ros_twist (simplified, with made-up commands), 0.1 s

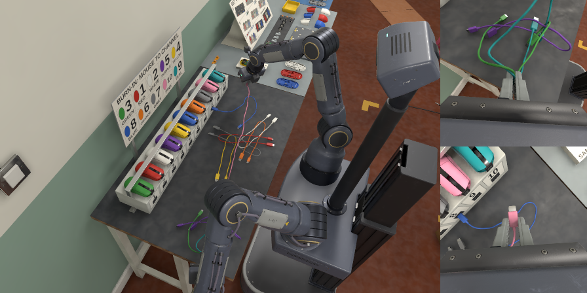R 491 -422 155, 27 -24 -93, -63 -77 1, 15. L 326 366 50, 28 -68 -68, -92 -38 0, 3. Base. Camera 154 716 1187, 23 -57 -79, -92 -40 2

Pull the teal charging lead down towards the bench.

right_twist: {linear: {x: 0.109, y: -0.116, z: -0.183}, angular: {x: 0.21, y: 0.38, z: 1.20}}
right_gripper: {position: 0.000}
left_twist: {linear: {x: 0.000, y: 0.000, z: 0.000}, angular: {x: 0.00, y: 0.00, z: 0.00}}
left_gripper: {position: 0.000}
cmd_vel: {linear: {x: 0.000, y: 0.000}, angular: {z: 0.00}}
